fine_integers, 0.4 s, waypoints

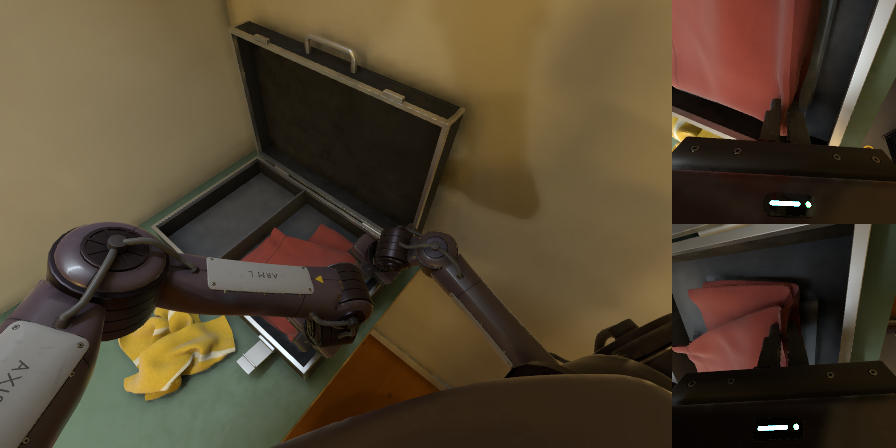R 492 -227 57, 41 11 -91, -78 -47 -41, 7. L 387 -50 57, 36 20 -91, -79 -46 -41, 7. Base. Head -20 52. Camera 125 -28 761, 58 -21 -79, -34 -94 0
49219,-22718,5719,-24180,14083,-4414,749,38698,-5009,5692,-23924,13848,-3071,708,0,0,0,-3500,9081

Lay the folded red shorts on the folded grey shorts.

49105,-22772,5548,-24194,14081,-4424,636,38629,-5059,5585,-24007,13895,-2975,575,-2,0,-5,-3503,9080
